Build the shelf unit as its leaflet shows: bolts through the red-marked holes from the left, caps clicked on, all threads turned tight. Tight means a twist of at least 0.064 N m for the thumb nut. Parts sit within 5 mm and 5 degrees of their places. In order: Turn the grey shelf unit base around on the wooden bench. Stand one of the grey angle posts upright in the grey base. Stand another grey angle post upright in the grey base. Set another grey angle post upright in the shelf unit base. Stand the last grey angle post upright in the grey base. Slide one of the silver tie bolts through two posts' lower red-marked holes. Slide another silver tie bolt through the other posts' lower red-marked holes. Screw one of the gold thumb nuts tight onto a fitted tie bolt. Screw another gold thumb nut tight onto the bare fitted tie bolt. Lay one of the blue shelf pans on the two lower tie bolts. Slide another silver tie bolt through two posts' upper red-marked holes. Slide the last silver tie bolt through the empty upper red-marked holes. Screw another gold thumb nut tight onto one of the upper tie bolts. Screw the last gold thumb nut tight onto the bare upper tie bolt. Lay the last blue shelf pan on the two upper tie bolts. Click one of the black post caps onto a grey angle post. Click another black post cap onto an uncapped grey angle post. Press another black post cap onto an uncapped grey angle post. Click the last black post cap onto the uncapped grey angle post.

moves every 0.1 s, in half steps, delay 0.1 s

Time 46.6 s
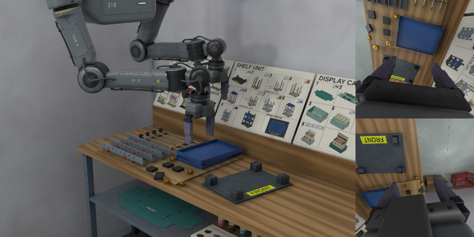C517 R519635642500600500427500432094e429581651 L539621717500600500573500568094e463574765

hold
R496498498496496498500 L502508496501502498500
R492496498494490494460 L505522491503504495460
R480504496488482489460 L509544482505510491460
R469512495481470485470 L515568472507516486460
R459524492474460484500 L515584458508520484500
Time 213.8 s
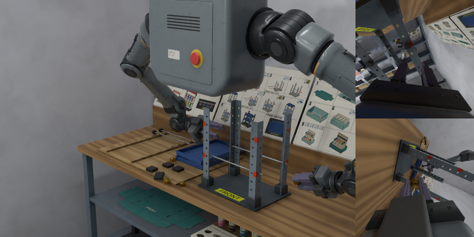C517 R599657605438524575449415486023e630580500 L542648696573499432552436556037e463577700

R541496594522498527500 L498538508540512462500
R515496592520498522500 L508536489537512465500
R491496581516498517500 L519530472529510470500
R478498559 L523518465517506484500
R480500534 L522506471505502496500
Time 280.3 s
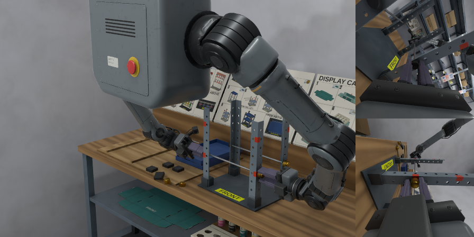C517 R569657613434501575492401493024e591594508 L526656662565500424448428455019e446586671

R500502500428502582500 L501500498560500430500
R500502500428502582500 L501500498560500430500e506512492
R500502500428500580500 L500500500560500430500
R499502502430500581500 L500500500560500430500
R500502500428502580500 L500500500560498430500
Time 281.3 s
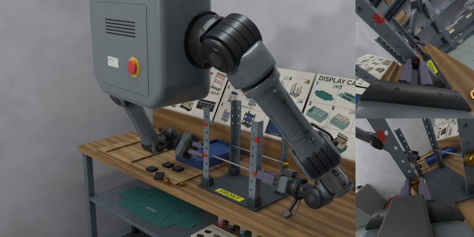C517 R568657613434501576569540560024e582601513 L526656662565500424459584465019e453596662

R500502500475500530500 L500500500521498477500
hold
hold
L500500500498500499500
hold
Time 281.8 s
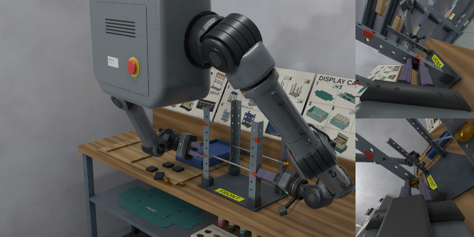C517 R568657613434500575558564550024e581602516 L526656662565500424474594478019e455598660

L500500500
hold
R500502500501500498510
R500502500501500498507
hold
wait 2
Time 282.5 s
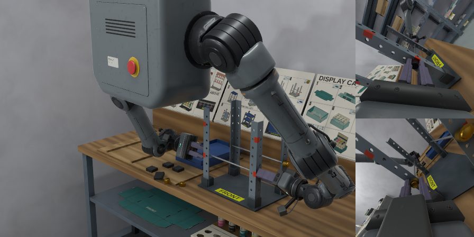C517 R568657613434500576558564550027e581602516 L526656662565500424474594478019e455599660

hold
R501498503516500479500 L500498500487500516500
R501500503544500446500 L500498500461500545500e484482521
R502500501564500425500 L500500500443500565500
R502500501572498420500 L500500500439500569500
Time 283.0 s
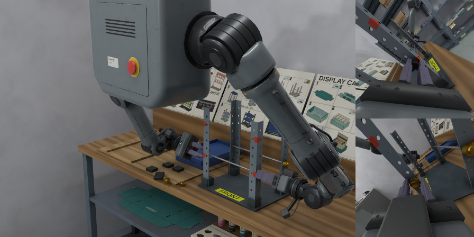C517 R568657613435501576572533561031e582602514 L526656662565500424454580460019e453597662

R500500500572498418500 L500500500440500570500
R500500500571500417500 L500498500440500570500
R500500500570500419500 L498500499439500569500
R501500498570500419500 L500500500439500568500
R502500501570500419500 L500500500441502568500
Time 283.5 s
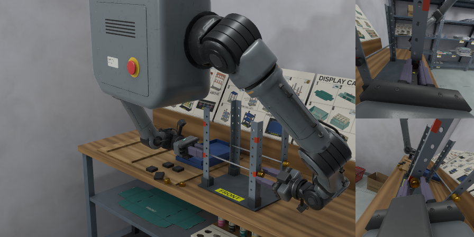C517 R568657613434501575557435551031e586599510 L526656662566500425425502434019e448590668

R502500501570500419500 L499498502440502570500
R500500500572500420500 L499500502439500569500
R498500499572500418500 L500500500439500569500
R500500500571500417500 L501500498440500570500
R500498500570500419500 L502498501440500570500
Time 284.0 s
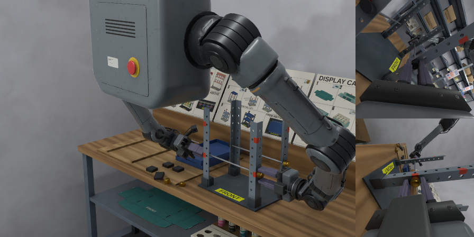C517 R568657613434501576478404482031e591594508 L526656662565500424457418463019e446586671

R500498500570498419500 L499498502440500570500
R501500498570498419500 L498500499439500568500
R500500500570500419500 L500500500439500568500
R500500500572500420500 L500498500439500569500
R500502500555500439488 L500498500454500553500
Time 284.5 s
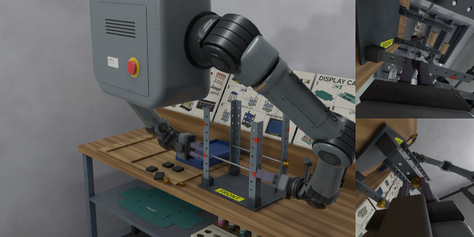C517 R568657613434501575427476437031e593591509 L526656662566501425522404519019e445584672

R499500502525500470500 L500498500478500525500
hold
L500500500
hold
hold
R500500500485500519494 L500500500514500482500
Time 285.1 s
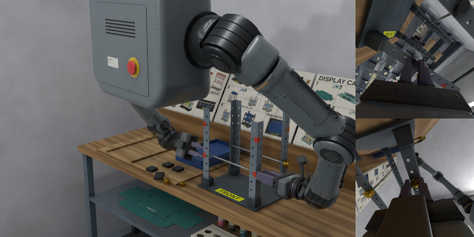C517 R568657613435501576424493435024e594591510 L526656662566501425533409527019e445584673

R500500500456500554500 L500500500539500453500
R500500500436500575500 L500500500555500434500
R500500500430500581500 L500500500560500430500
R502500501428502580500 L500500500560500430500
R502500501428502580500 L500498500559500432500
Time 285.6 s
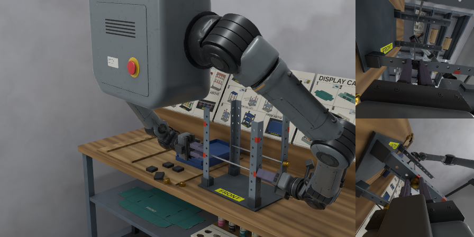C517 R568657614434501575450425457024e592593508 L526656662566500425483403485019e445585672

R503502499428502580500 L500500500559500432500
R500502500428500580500 L500500500561500431500
R500502500430500581500 L500500500561500431500
R500502500428502580500 L499500502560500430500e508510493
R500502500428502580500 L500500500560500430500
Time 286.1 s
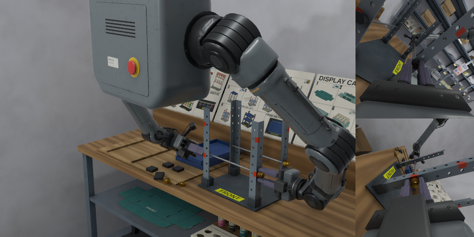C517 R568657614434500575515402514024e589596508 L526656662566500425435449443019e446587670

R501502498428502582500 L500500500561500431500
R500500500428500582500 L500500500561500431500
R500502500428498582500 L500500500561500428500
R500500500429500583500 L500500500561500428500
R497500501429500583500 L500500500561500428500
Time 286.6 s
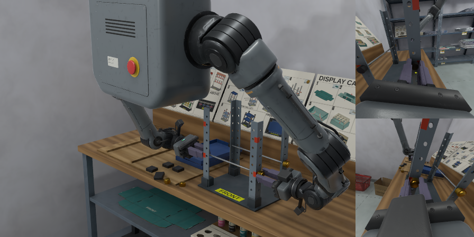C517 R569657614434501576571468562025e585599510 L526656662565500424429535439019e450591667

R497500501429500583500 L500500500560500430500
R499498502429500583500 L501500498560500430500
R498498499444500563500 L501500498547500446500
R498500499473500529500 L501500498523500474500
hold
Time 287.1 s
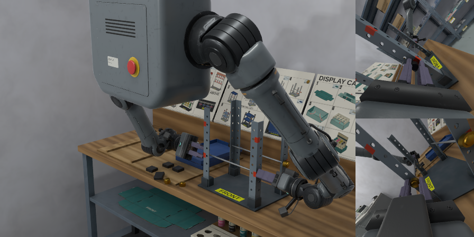C517 R568657613434501576559562551024e581602515 L526656662565500424473594478019e455598660

hold
R499500502500500500500
hold
R499500502500500500514 L500500500500498500515
hold
hold
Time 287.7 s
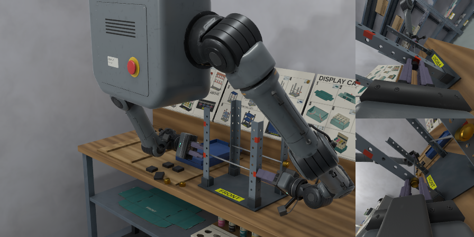C517 R568657613434501576559563550024e581602515 L526656662566500425474594478019e454598660

hold
hold
hold
R505500496 L497500505
R512500486 L489500512
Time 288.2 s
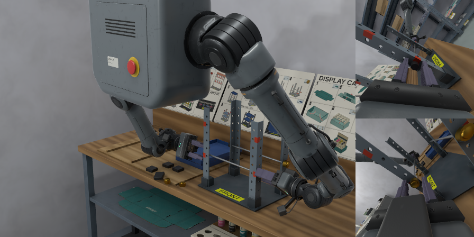C517 R568657613434501576559563550038e581602515 L526656663566500425474594478034e454598660

R522500475 L478500525
R532500465 L470500536
R533500463 L469500538
R525500470 L475500530e492494507
R516500483 L484500517e494494508
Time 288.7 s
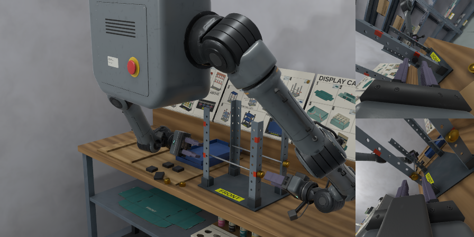C517 R575657605435501576559563550038e584600512 L519656670566500425474594478034e452598660

R506500494 Le498496504
L499500502
hold
hold
hold
hold
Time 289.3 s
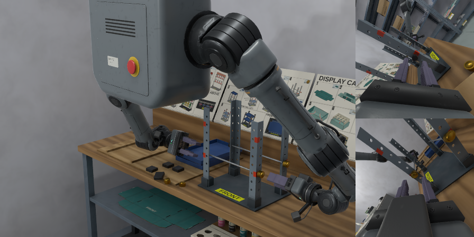C517 R576657604434501576559563550038e586599512 L518656672566500425474594478034e451597661

R499500502
hold
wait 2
L499494502496500507500
L496488507493498517492
L486488522490490528500
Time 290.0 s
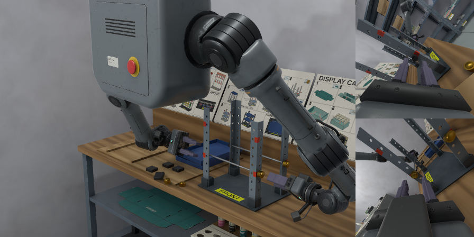C517 R576657604434501576559563550038e586599512 L518656672566501425472593477034e451596662

L480494534485482537500
L472506544480476542500e462464530
L468516551478472542500e465468524
L467524555473470542500e469474515
L469528554471470541500
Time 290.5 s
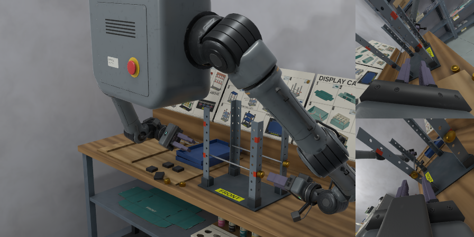C517 R576657604434501576559563550038e586599512 L512656682576515436449574456026e441588669

L468530551472470540500
L469534549472470540500
L470536548471468539500
L474534545471468539500
L477534540471472537500
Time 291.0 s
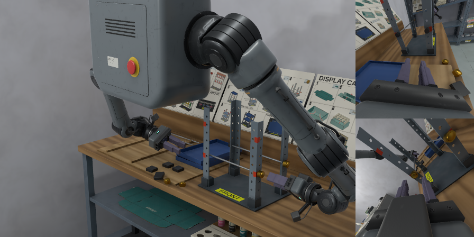C517 R576657604434501576559563550038e586599512 L503664696583530454445535424026e435583671

L480530534474474532500
L485524524481480524500
L491516513488488514500
L496508507494494508500
hold
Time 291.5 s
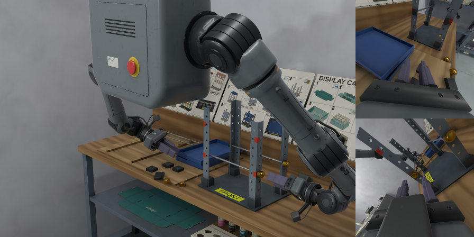C517 R576657604434501576559563550038e586599512 L498672704583543463458504409026e434581672

hold
hold
R500496500e497498505 L500496500
R500486500e497488505 L500486500e500488500
R499474502e499474502 L500474500e500474500
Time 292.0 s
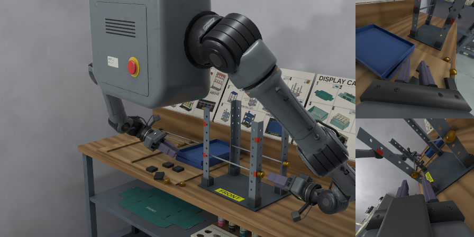C517 R576656604435501576559563550038e585598512 L498671704582543464458503409026e434579673

R500464500e501462498 L500462500e498462499
R500452500e499460493 L502452501e495452504
R500450500e498462490 L500450500e494448506
R500456500e498462495 L500456500e496456503
R500460500e500460500 L500462500e500462500
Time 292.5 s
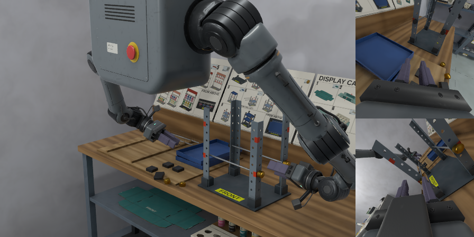C517 R576646604434501576559563550038e585590511 L498661704582543464459503409026e433568674

R500460500e502460501 L500460500e501462498
R500460500e502460501 L500460500e500462500
R500462500e500460500 L500462500e500462500
R500460500e500460500 L500460500e498460499
R500458500e500458500 L500458500e498460499
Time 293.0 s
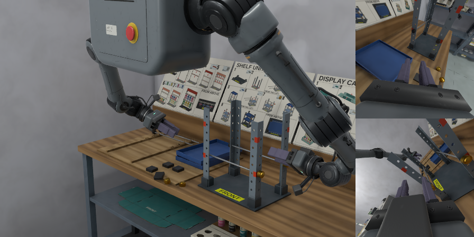C517 R576634604434501576559563550038e585579511 L498649704582543464458503409026e433557674

R500460500e500458500 L500458500e500460500
R500462500e501460503 L500462500e501462498
R501464498e502458505 L500466500e502466496
R500472500e501458514 L500474500e506478492
Re501476512 L501486498e506490494
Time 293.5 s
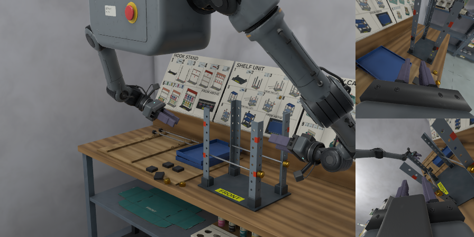C517 R576623604434501576559563550038e585565512 L498638704582544464459503409026e434545673

hold
R498500499
hold
hold
L500500500
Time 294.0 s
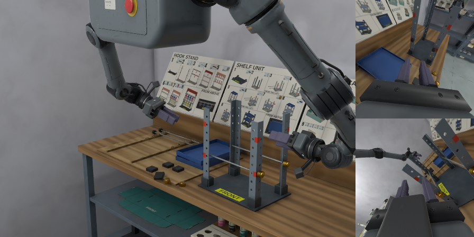C517 R576622604434501576559563550038e585564512 L498637704582543464458503409026e434545673

B506501493
B519501477
B534500460
B542500451
B540500454
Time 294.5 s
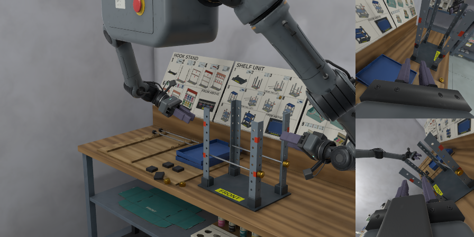C517 R588622603441501581563563545038e589564511 L520637709579543457451503413026e448545681

B529501466
B513500484
hold
hold
hold
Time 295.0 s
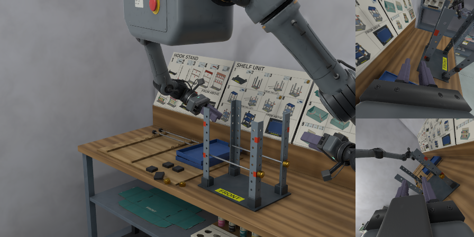C517 R601622600448501585566563540038e594564508 L541637711575544450444503418026e473545692

hold
hold
hold
L497506505496496507500
L496512512492490516500
L491520520485482524500
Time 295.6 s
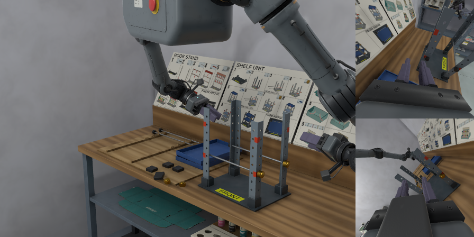C517 R600622600448501585566563540038e594564508 L540638712575545451445500417026e472545691

L489530526480474534500
L489536526478470542500
L491536525478468545500
L492536519480468546500
L495538513482468547500
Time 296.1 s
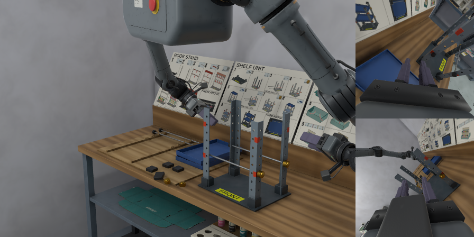C517 R601622600448501585566563540038e594564508 L538647719567562460476467409026e475540695

L497536510484468548500
L499534502487468550500
L503532495491468552500
L506530489495468552500
L509528482502468551500
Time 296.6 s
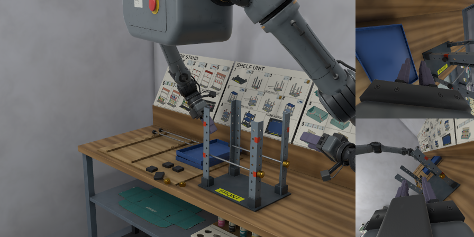C517 R600622600448501585566563540038e594564508 L537655720547582467519454413026e482535697

L513526475511468551500
L517522468519470549500
L520520463524474544500
L517526468526484536500
L514534478525494525500
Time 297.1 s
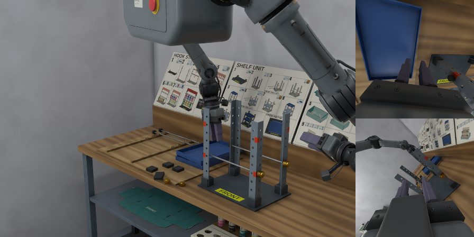C517 R600622600448501585566563540038e594564508 L540662712512599487560483422026e496531698

L507538488516500513500
L500538496
L500524500502500501500
hold
hold
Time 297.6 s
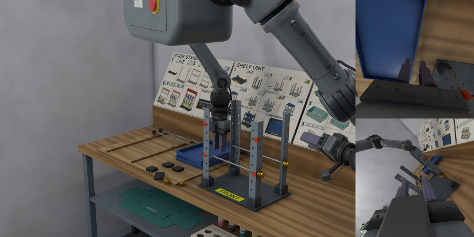C517 R601622600448501585566563540038e594564508 L542671709500600500563500422026e505538691

hold
L499510502
L499522502
L497530501
L499532502
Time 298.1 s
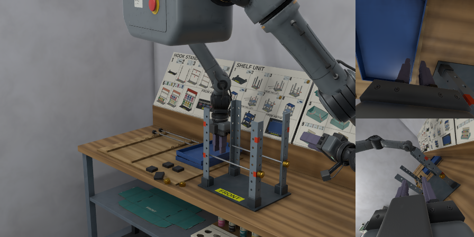C517 R601622600448501585566563540038e594564508 L542673710500600500563500422026e506540690

L499528502
L500522500
hold
L500502500
hold
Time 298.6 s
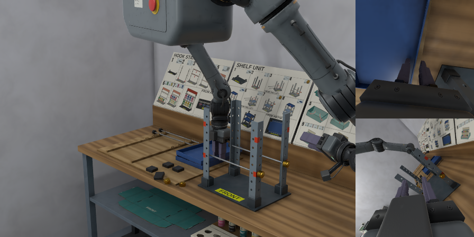C517 R601622600448501585566563540038e594564508 L542680710500600500563500422026e509547685

hold
hold
hold
L499502502
hold
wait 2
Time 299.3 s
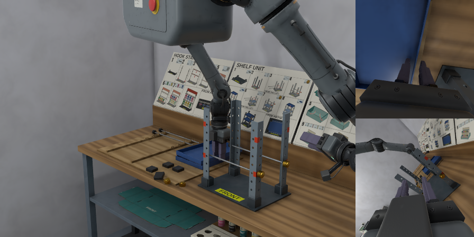C517 R601622600448501585566563540038e594564508 L542680710500600500563500422026e509547684

L500500500500500500474
hold
hold
hold
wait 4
L498482499
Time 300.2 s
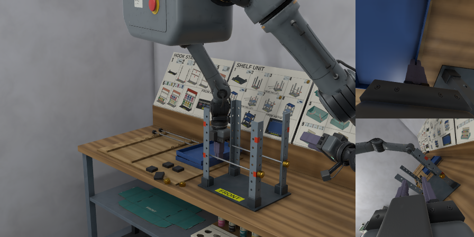C517 R601622600448501585566563540038e594564508 L542680710500600500563500422003e509547684

L500460500
L501436507501496498500
L503414504500490500500
L504398509499470502500
L512388515500450500500e458426541
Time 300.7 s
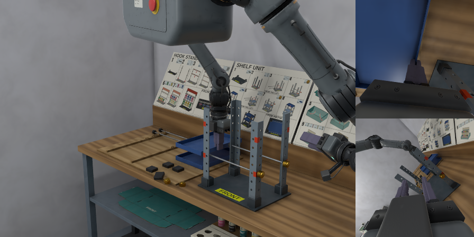C517 R600622600448501585566563540038e594564508 L542667710501600500566499425003e502535694

L514382521500440500500e457430534
L516382522499440502500e462440525
L516384525499440502500e466448518
L518388525501438503500e473454513
L517390527501438503500e479458509
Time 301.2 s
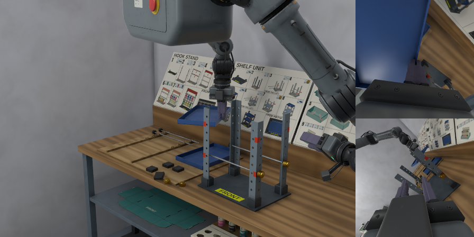C517 R601622600448501585566563540038e594564508 L545635715501600499595499470003e490517703

L518392525499440502500e483460507
L518398525499438502500e493466505
L516406525501438503500e496468503
L514418521501442503500
L511434517499448502500
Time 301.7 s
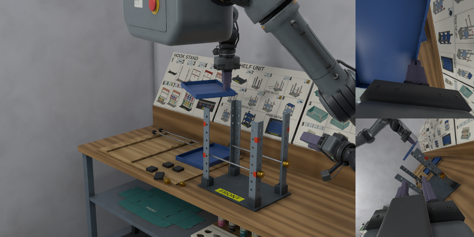C517 R601622600448501585566563540038e594564508 L550607722501600500596499529003e485507705

L508460511499460502500
L503482506499474502500
L502494501
L500496500
L500498500501500503500
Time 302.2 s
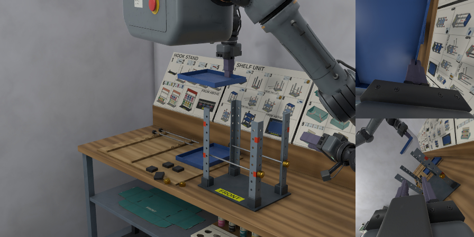C517 R601622600448501585566563540038e594564508 L552597725501600500581500558003e486504705

hold
L500498500499500502500
hold
B499494501
B499484503
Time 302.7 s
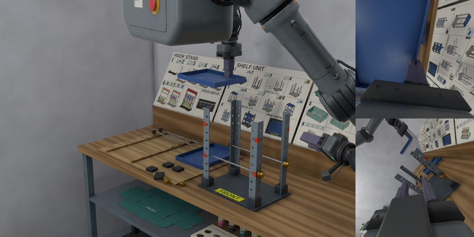C517 R601622600448501585566563540038e594564508 L552597725500600500581500558003e486504705

B500473504
B500463506
B500454507
B499446508
B499441509
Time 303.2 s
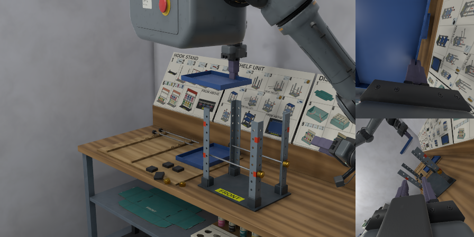C517 R607622588446501584566563541038e603564495 L556597711500600500580500560003e491504690

B500437510
B500436510
B499436510
B499438510
B500443509
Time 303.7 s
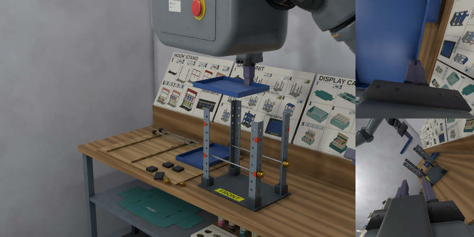C517 R623622561443501582564563543038e622564468 L568597682500600500578500563003e503504659

B500449508
B500457507
B500466506
B500476504
B499487502
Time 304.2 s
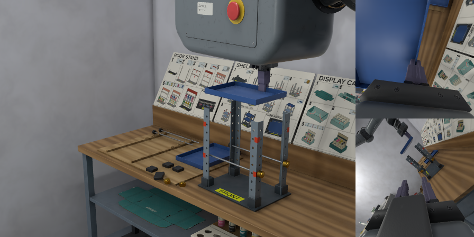C517 R637622540441501581563563545038e639564447 L577597660500600500576500565003e514504634

hold
hold
hold
hold
hold
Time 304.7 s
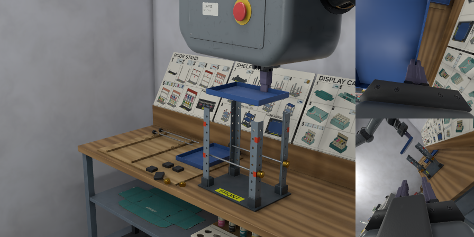C517 R637622539441501580563563545038e639564446 L577597659500600500576500565003e514504633

hold
L500502500505500503500
L499504502510500503500
L497506501512498502500
L496508503514498503500
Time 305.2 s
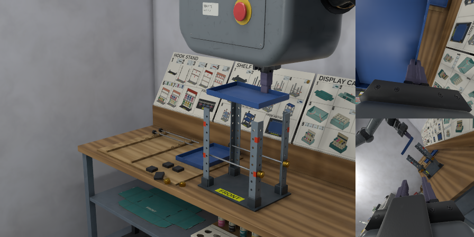C517 R637622538441501580563563545038e639564446 L578598659500600505576497565003e513505633

L497508501513498505500
L500506500512500504500
L500506500508500502500
L500510500
L499516502
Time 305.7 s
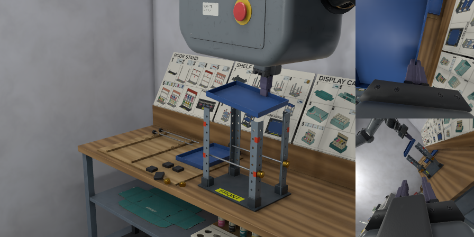C517 R637622538441501580563563545038e639564446 L577601659498599516575491566003e513506633

L500518500
L496516495
L491514495
L492514498
L498518499
